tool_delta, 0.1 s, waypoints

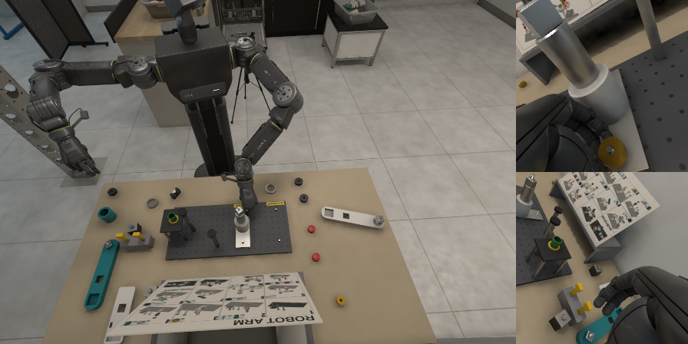R -569 610 473, 0 100 0, 54 0 -84, 40, tips 12 13 104, 20 65 105, 6 65 105, -8 34 55, -18 33 50. L -85 879 441, -16 98 -6, -34 0 94, 4, tips 1 -35 99, 20 -54 105, 5 -49 103, -8 -36 47, -18 -35 43. Base. Camera 899, -2 81 59, 100 3 0

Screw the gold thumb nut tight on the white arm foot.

R499499500500500500500t500500500i500499500r500500499l500500500 L505502499499501508496t513487496i498514496m500508497r500500500l501501501 B500500499
